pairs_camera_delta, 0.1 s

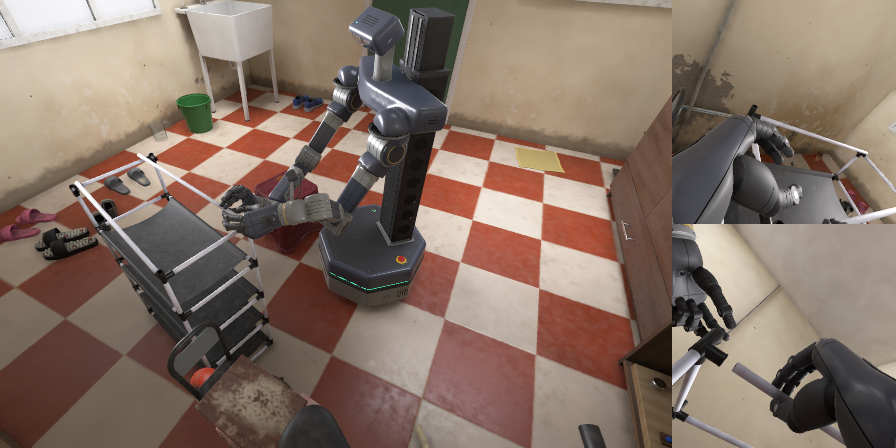R -343 -50 1038, -60 43 -68, 14 -78 -61, 7, tips 15 35 124, 23 57 125, 6 57 125, -10 43 56, -22 42 51. L -279 -28 910, -81 -14 57, 56 -49 67, 32, tips 15 -23 125, 24 -70 126, 6 -70 125, -10 -40 66, -22 -39 59. Base. Camera 1392, 1 -74 -67

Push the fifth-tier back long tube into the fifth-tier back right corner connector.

R: grip=-7 thumb thumb_x=+2 thumb_y=+20 thumb_z=-7 index index_x=-2 index_y=-12 index_z=-5 middle middle_x=+0 middle_y=-7 middle_z=-3 ring ring_x=+0 ring_y=+0 ring_z=+0 little little_x=+0 little_y=+0 little_z=+0 | L: position x=+26 y=+21 z=-11 rotation rx=+6.8 ry=-1.2 rz=+5.9 grip=+1 thumb thumb_x=+0 thumb_y=+0 thumb_z=+0 index index_x=+0 index_y=+0 index_z=+0 middle middle_x=+0 middle_y=+0 middle_z=+1 ring ring_x=+0 ring_y=+0 ring_z=+0 little little_x=+0 little_y=+0 little_z=+0 | base forward=+0 left=+0 turn_left=+0.0
